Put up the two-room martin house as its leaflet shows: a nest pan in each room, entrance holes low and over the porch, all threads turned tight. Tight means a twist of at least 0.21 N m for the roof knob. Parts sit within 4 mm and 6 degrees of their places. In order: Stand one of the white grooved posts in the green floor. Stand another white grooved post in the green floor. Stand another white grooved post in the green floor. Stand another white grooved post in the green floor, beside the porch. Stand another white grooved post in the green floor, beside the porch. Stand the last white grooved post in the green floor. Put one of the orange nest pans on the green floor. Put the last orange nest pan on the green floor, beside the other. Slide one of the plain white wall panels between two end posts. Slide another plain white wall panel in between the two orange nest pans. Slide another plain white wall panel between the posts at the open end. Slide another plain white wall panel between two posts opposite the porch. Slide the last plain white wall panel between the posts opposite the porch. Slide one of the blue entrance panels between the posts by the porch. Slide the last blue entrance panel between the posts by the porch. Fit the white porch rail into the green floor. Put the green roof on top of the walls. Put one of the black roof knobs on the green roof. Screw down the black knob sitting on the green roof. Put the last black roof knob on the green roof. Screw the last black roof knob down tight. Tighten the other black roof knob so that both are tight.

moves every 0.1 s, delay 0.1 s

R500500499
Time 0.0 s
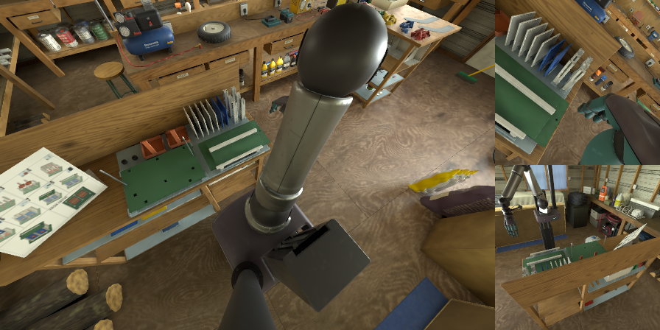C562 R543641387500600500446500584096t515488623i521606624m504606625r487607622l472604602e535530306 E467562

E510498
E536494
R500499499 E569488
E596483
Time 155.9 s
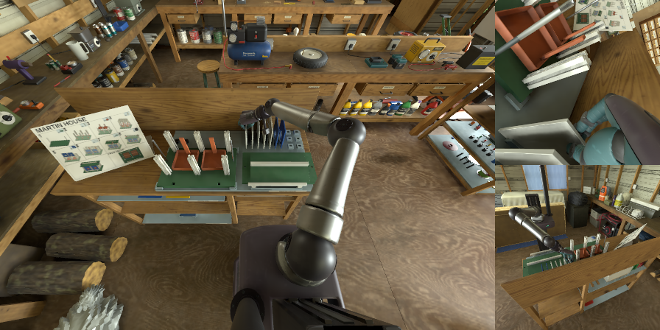C556 R504664426495590542400495498000t515539624i520554626m506554625r490541558l478540553e580589338 E500556

hold
Rl501498502
Rl501498502
Rl501498502
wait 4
R500488499
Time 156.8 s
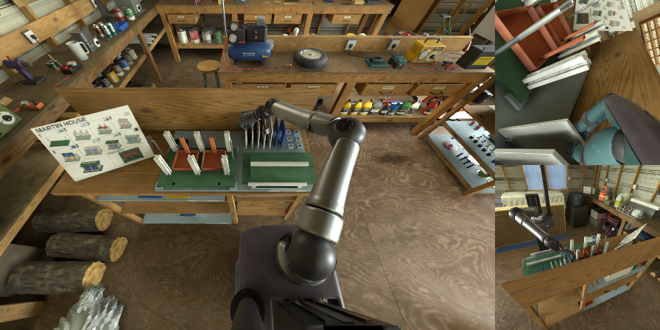C556 R504664426495590542400495498000t515539624i520554626m506554625r490541557l480536558e580589338 E500556

R499475499
R493460500
R485452501
R471449503
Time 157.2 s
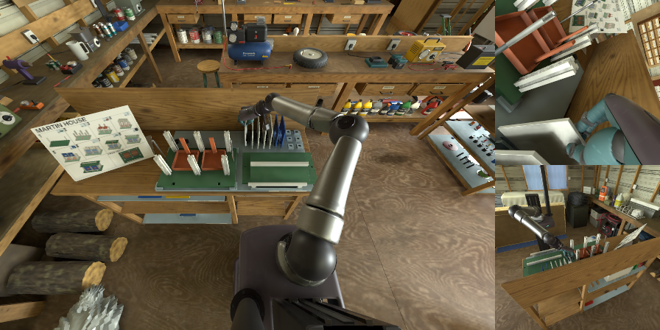C556 R504658426495590542400495498000t515539624i520554626m506554625r490541557l480536558e579585337 E500556

R460449505501500500500
R452450505
R449452503502500500500
R447455499
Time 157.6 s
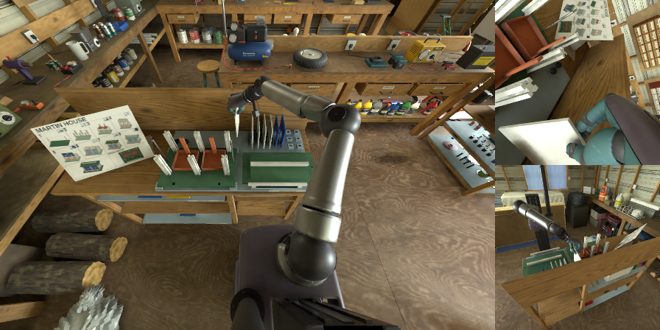C556 R490638429495590543400495498000t515539624i520554626m506554625r490541557l480536558e570577337 E500556

R445458493
R443462487502500500500
R442467482
R441472477502501500500
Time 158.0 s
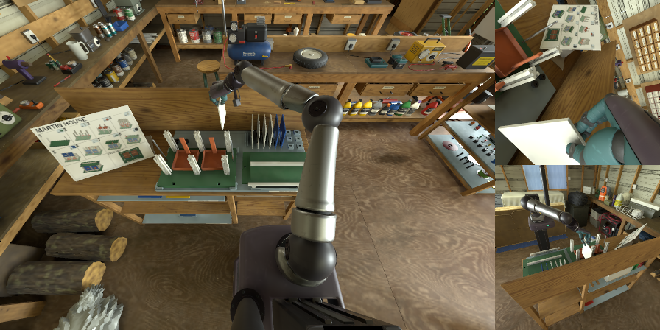C556 R470624427495590544400495498000t515539624i520554626m506554625r490541557l480536558e555571337 E500556

R441475474
R441477472
R441477472502500500500e462493493
R441478472e460496493
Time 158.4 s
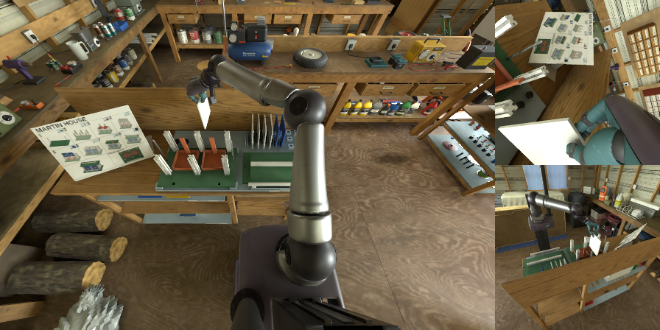C556 R452617420495589545400495499000t515539624i520554626m506554625r490541557l480536558e542566335 E500556

R441478472
R441479471502500501500
R441481468
R443488463
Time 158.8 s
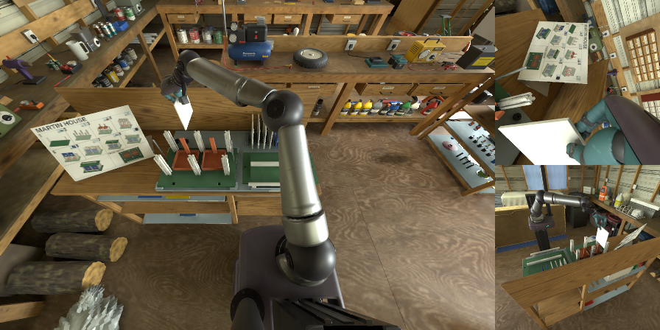C556 R428609409495588547400495499000t515539624i520554626m506554625r490541557l480536558e528564332 E500556

R447496459501500500500
R452508453501500500500
R459516450502500500500
R465521450
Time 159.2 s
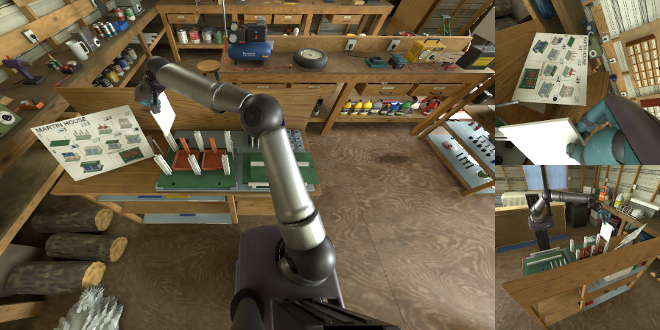C556 R410609395495588547400495499000t515539624i520554626m506554625r490541557l480536558e515563326 E500556

R472522455
R480522466
R489520479
R496513490
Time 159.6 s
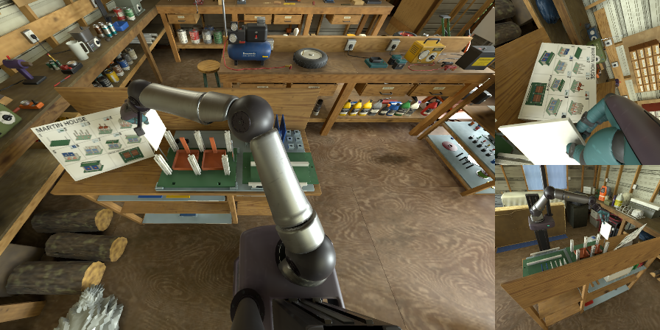C556 R400617381495587549400496498000t515539624i520554626m506554625r490541557l480536558e509560321 E500556

hold
hold
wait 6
R502501499501499500500
R502502500501497500500
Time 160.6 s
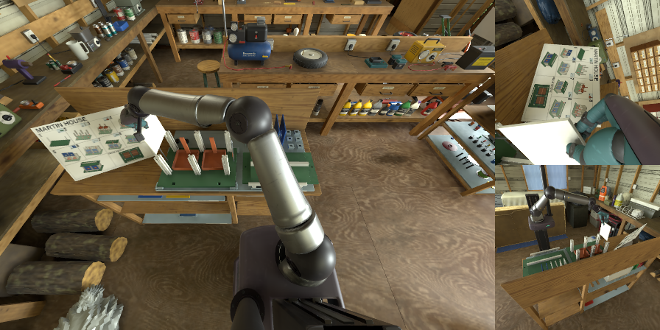C556 R399620380495587548400495498000t515539624i520554626m506554625r490541557l480536558e508560320 E500556

R502504501501496500500
R502504502501496500500
R501505501500497500500
R501505499
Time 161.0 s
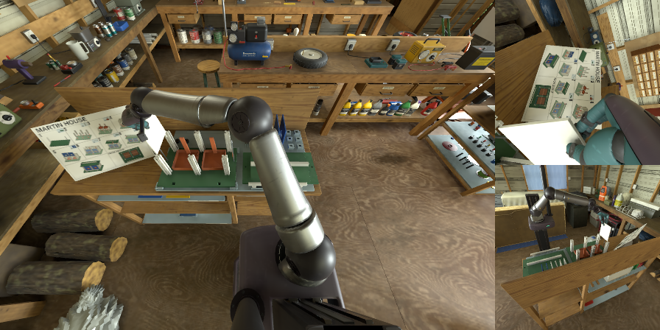C556 R399621381493587549400496495000t515539624i520554626m506554625r490541557l480536558e509561321 E500556

R501505496
R501503495
R502503497499500500500
R502504501498500500500
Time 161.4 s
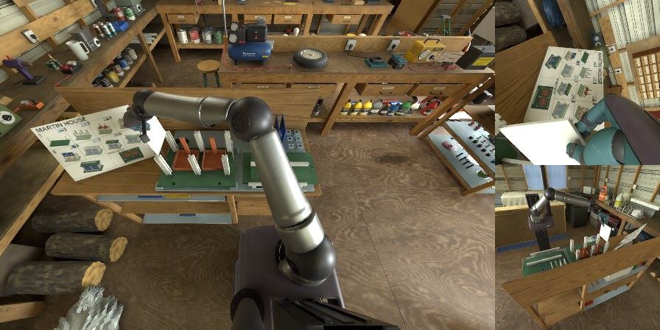C556 R399623381493587549400496493000t515539624i520554626m506554625r490541557l480536558e509562322 E500556

R502507504496500500500
R502508505496500501500
R502505504
hold
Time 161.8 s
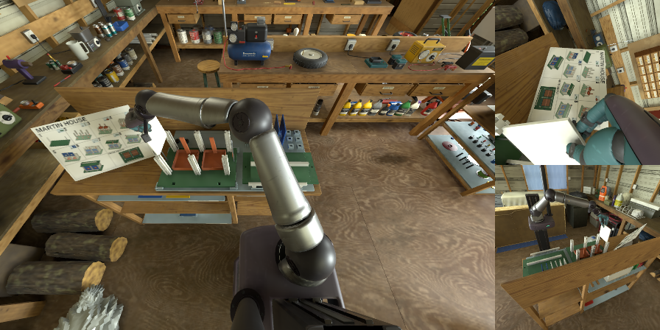C556 R399625381493589545400495493000t515539624i520554626m506554625r490541557l480536558e509564324 E500556

hold
R501498498500500500500
hold
hold
R501511499
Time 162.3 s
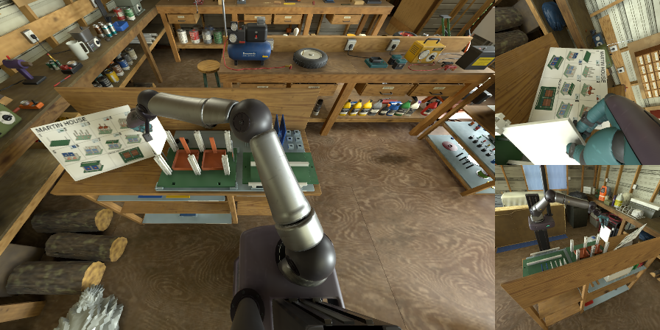C556 R399626382492589544400495493000t515539624i520554626m506554625r490541557l480536558e509565325 E500556

R502525499500500501500
R502541499
R502549499
R502554499
